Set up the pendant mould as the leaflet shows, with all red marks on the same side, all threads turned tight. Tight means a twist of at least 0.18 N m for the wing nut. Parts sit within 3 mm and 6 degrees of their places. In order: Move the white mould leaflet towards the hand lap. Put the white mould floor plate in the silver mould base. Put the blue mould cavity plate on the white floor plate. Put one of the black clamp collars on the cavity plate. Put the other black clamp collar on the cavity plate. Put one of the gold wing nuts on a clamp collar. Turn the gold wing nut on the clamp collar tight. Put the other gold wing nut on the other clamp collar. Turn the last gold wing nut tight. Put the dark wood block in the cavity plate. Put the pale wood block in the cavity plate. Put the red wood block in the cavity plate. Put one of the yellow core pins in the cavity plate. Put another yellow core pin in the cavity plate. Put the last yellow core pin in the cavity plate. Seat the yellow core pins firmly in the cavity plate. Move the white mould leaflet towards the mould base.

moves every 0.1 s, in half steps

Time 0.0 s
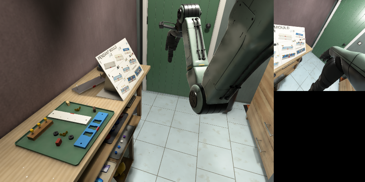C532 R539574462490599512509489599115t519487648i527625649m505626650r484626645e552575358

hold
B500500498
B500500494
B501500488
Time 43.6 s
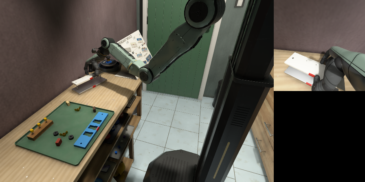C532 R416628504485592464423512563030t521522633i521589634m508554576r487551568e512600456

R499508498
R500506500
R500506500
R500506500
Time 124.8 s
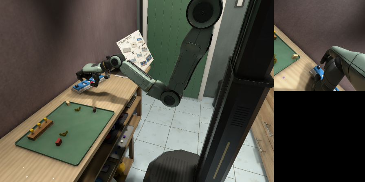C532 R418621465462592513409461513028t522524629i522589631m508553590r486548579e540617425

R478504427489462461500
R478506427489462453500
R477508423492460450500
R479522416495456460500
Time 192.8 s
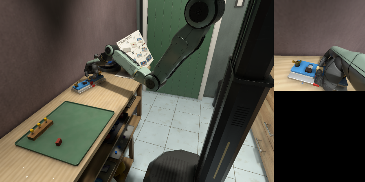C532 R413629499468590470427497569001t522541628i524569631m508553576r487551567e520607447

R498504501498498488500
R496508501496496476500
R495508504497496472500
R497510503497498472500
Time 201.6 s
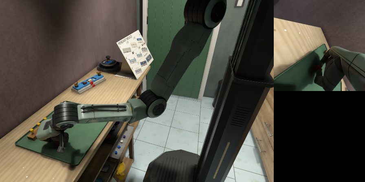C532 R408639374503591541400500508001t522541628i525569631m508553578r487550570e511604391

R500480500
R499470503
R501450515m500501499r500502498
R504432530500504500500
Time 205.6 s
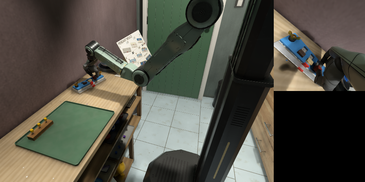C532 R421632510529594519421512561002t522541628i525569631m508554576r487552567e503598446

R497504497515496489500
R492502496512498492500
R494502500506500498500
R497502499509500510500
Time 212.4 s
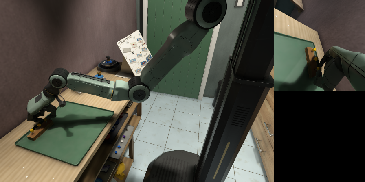C532 R381635403490596526407500462005t522538628i524573630m508552588r487548579e496598411

Ri501496501
Ri501495500
Rt500503500i500495500
Rt500499499i500499499
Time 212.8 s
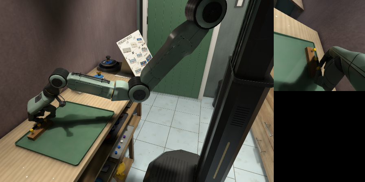C532 R381635403490596526407500462001t522541629i524569631m508552590r487548580e496598411

Rt500502498i500498498m500500497r500500497
Rm500499496r500500496
Rt500503499i500497499
Rm500500496r500500496
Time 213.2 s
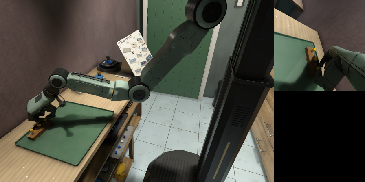C532 R381635403490596526407500462000t522541628i525568630m508551586r487548576e496598411

Rm500500496
Rm500500496r500501497
Rm500500497r500501498
hold
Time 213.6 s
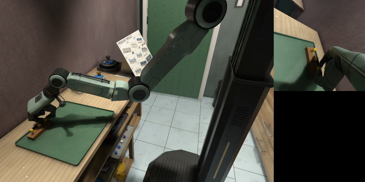C532 R381635403490596526407500462000t522541628i525568630m508552581r487549572e496598411

R500496500
R500492500
R500484500t501503499m500501499r500501499
R500478500
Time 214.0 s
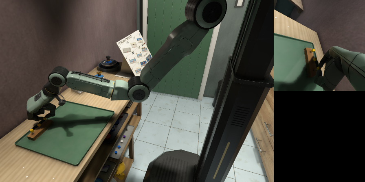C532 R381632403489596526407500462001t522541628i524568630m508553580r487550571e496598411

R500472500
R501464502
R505452515
R509444535498500501500
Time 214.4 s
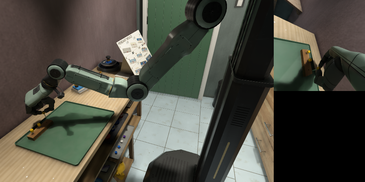C532 R381623405489596525407499462001t522541628i524568630m508553580r487550571e494597412

R521448569497500505500
R531458599495498510500
R537476612487494525500
R540488615480490540500
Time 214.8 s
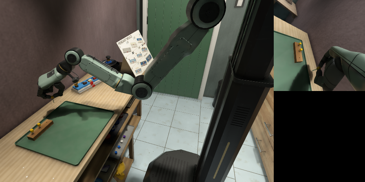C532 R387615426474595518410483460001t522541628i524568630m508553580r487550571e501602422

R543494618480492540500
R542494621485494532500
R538500622496498520500
R536504621503502508500
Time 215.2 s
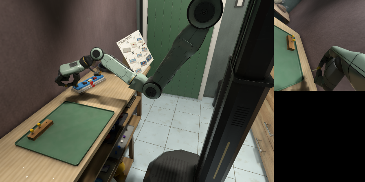C532 R395614452454588509418462458001t522541628i524568630m508553580r487550571e516609433

R533502620506504498500
R533500620508506493500
R532502618509508482500
R530506616510512472500
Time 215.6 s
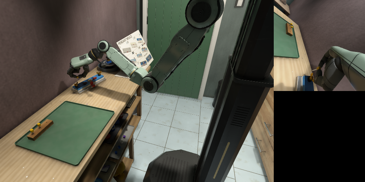C532 R403614479463591516413471460001t522541628i524568630m508553580r487550571e516606443

R527506615510514465500
R529508615508514466500
R531510612507510477500
R530516604504506488500
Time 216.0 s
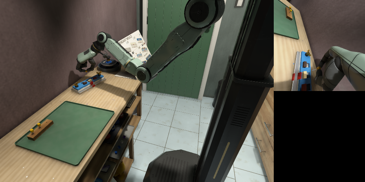C532 R410617504483596523406492467001t522541628i524568630m508553580r487550571e509598455

R524522579
R514528548500502500500
R505522522
R502508506
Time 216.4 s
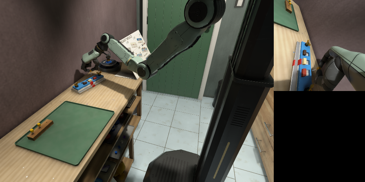C532 R413622514484596523406492468001t522541628i524568630m508553580r487550571e510596460

hold
hold
hold
R502512499505498503500
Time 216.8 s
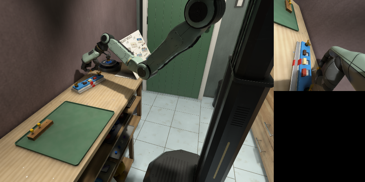C532 R413622514484596524406492468001t522541628i524568630m508553580r487550571e510596460

R506522500508496506500
R506526500
R504526499
R502526499
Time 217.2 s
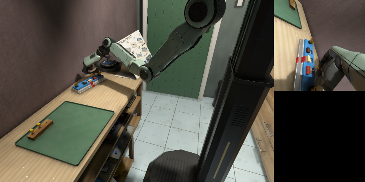C532 R414628514482595526406491466001t522541628i524568630m508553580r487550571e512599458

R500518500501500502500
R498510501
R498506501
R496504501
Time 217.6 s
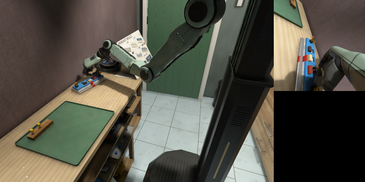C532 R414630514481594527406490466001t522541628i524568630m508553580r487550571e513599458

R496504501
R498504501
R502506499
hold
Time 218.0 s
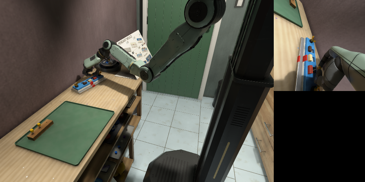C532 R413631514481594527406490466000t522541628i525568630m508553580r487550571e513599458

hold
Ri500498500
Rt500501500
Rt499501501i500499501m500500510r500498509
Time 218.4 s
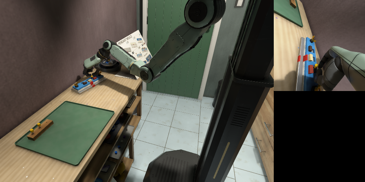C532 R413631514481594527406490466000t523544627i525565630m508553580r487550571e513599458

Rt499503502i500497501
Rt499504502
Rt500504500
R500496500t500502500
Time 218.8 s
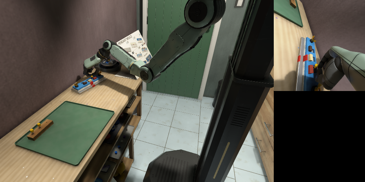C532 R413631514481594527406490466000t522547629i525563631m508553590r487548580e513599458

R500492500t501502498i501497498m500500499r500500499
R500484500m500499496r500500496
R500476500m500500497
R499468498499502492500t500500499i500500499m500500498r500500498
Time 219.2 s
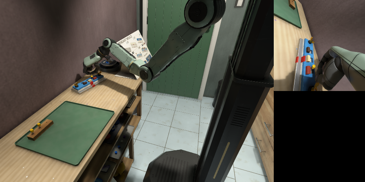C532 R414627514482595527406491466000t522547628i526562630m508552586r487548576e513599458

R499464496498504480500t500495500i499507500m500500501r500500501
R499474496498502482500t500490501i498513500m500500503r500500503
R499490498t500490501i498513501r500500503
hold
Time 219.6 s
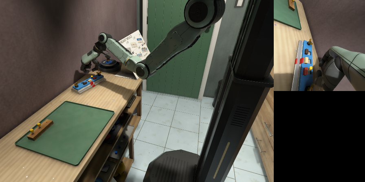C532 R414623513491596526405500468008t522537629i524575631m508552589r487548579e508595460

Rt500497500
hold
hold
hold
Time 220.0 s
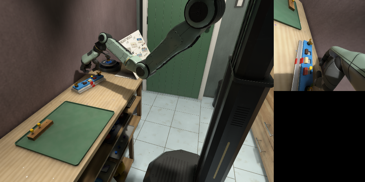C532 R414623513491596526405500468010t522536629i523577631m508553589r487548579e508595460

hold
hold
R501502496516500503500t500501500i500499500
R503506489532500506500
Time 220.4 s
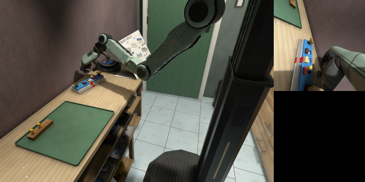C532 R414623513489594534405501468009t522536629i523577631m508553589r487548580e509596458

R504510480543500509500
R504510482547500510500
R503508484541500510500
R503504489530500507500
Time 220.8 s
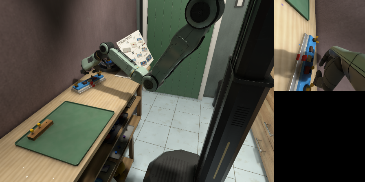C532 R414624511483578560405504469009t522537629i523576631m508552589r487548580e517606446

R503504495516500503500
hold
hold
hold
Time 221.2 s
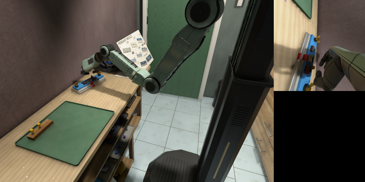C532 R415624511483575564405505469009t522537629i523576631m508552589r487548580e519608443

R500514500
R500526500
R500528500
R500522500
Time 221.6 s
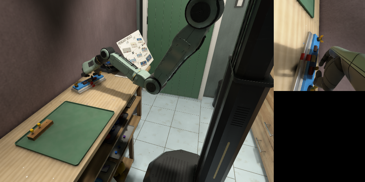C532 R414629511483575564405505469009t522537629i523576631m508552589r487548580e520608442

R500514500
R500510500
hold
hold
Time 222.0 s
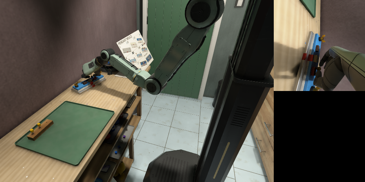C532 R414631511483575564405505469009t522537629i523576631m508552589r487548580e520609442

Ri500498500
Rt500504500i501495500
Ri501495500
Ri501495500
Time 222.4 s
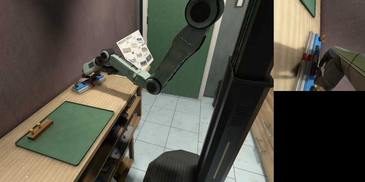C532 R414631511483575564405505469003t522540629i524572631m508553589r487548580e520609442

Ri500495500
Rt500502500i500495500
Rt500499499i500499499
Rt500501498i500498498m500500497r500500497
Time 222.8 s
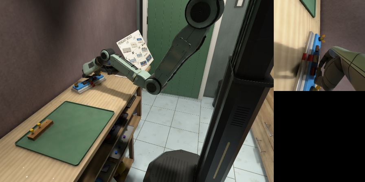C532 R414631511483575564405505469002t522540629i524569631m508553589r487548579e520609442

Rm500500496r500500496
Rt500504499i500497499
Rm500500496r500500497
Rm500500496r500500497
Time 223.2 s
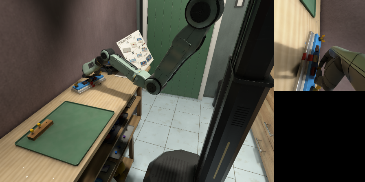C532 R414631511483575564405505469001t522541628i524568631m508553584r487548575e520609442

Rm500500496r500501497
R500500500498502501500m500500497
R501498504490502501500r500501498
R500496506481500500500
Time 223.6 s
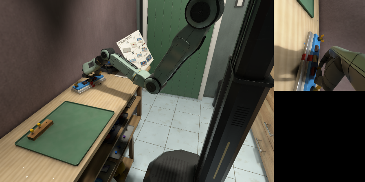C532 R415631511483578560405503469001t522541628i524568631m508553580r487550572e520608443

R499496509477498499500
R499498509476500497500
R499500509476500497500
R499498509477500499500
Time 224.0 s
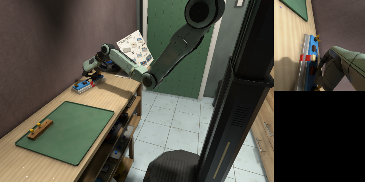C532 R414631512484588545405498469001t522541628i524568631m508553580r487550571e516604449

R499498509475500500500
R499500509475500500500
R499500509477500499500
R498502507479500499500
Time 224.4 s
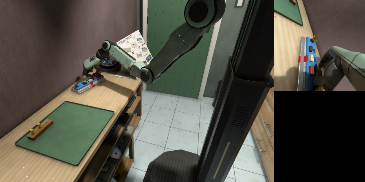C532 R414631513484595528405493470001t522541628i524568631m508553580r487550571e513600456

R499500504487500498500
hold
hold
hold
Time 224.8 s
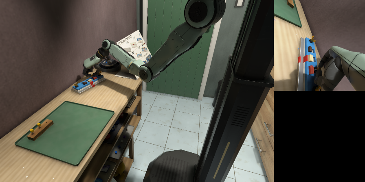C532 R414631514485596524405493470001t522541628i524568631m508553580r487550571e512598458

R499504498
R499506498503500501500
R501506496505500503500
R500504494507500502500
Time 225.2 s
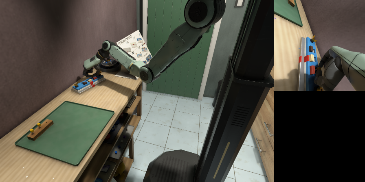C532 R414632513484595527405493470001t522541628i524568631m508553580r487550571e513600457

R500502494
R501504497502500499500
R499504504
R499502509
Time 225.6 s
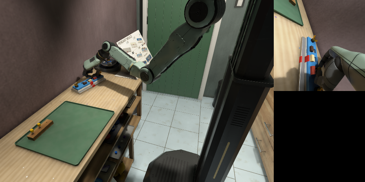C532 R414633513484595528405493470000t522541628i524568631m508553580r487550571e513600456

hold
hold
hold
hold
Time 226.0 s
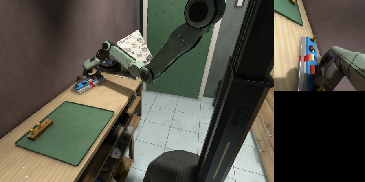C532 R414633514484595528405493470000t522541628i524568631m508553580r487550571e513600456

hold
hold
hold
R501502502t501501500
